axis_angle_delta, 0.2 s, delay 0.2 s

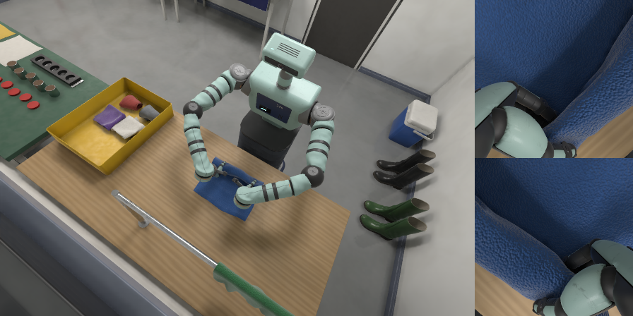R 443 -71 848, -97 1 -26, 26 0 -97, 10, tips 12 26 105, 18 49 106, 4 50 105. L 446 110 849, -97 1 -26, -26 0 97, 13, tips 12 -24 105, 18 -49 106, 3 -50 105. Base. Camera 928 199 1832, -49 -20 -85, -53 84 10

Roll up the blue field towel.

right position: -0.1 0.1 -0.4; rotation: -0.04 -1.00 0.00 2.9; gripper: 0.0; thumb: 0.1 0.4 -0.1; index: 0.0 -0.2 -0.1; middle: 0.0 0.0 0.0
left position: -0.1 0.0 -0.5; rotation: 0.00 -1.00 0.00 3.2; gripper: 0.0; thumb: 0.0 -0.4 -0.1; index: 0.0 0.2 0.0; middle: 0.0 0.2 -0.1
base: 0.0 0.0 0.0
